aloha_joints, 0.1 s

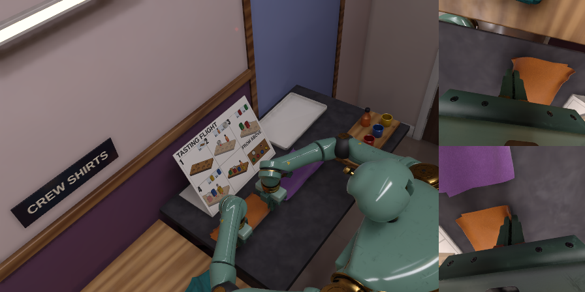R joints 87 19 -81 87 -141 114 120, 526 -60 30, 1 0 -100, -100 1 -1, 3. L joints 81 29 -72 93 115 -121 10, 527 137 31, 0 0 -100, 100 -3 0, 2. Torso joints 266. Base. Camera -54 662 1276, 54 -48 -69, -74 -66 -12
[1.412, 0.514, -1.262, 1.629, 2.003, -2.119, 0.177, 0.02, 1.523, 0.328, -1.421, 1.520, -2.460, 1.983, 2.097, 0.02, 0.266, 0.000, 0.000, 0.000]

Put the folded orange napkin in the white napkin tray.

[1.454, 0.510, -1.268, 1.613, 2.059, -2.143, 0.188, 0.00, 1.558, 0.323, -1.417, 1.505, -2.437, 2.012, 2.075, 0.00, 0.266, 0.000, 0.000, 0.000]
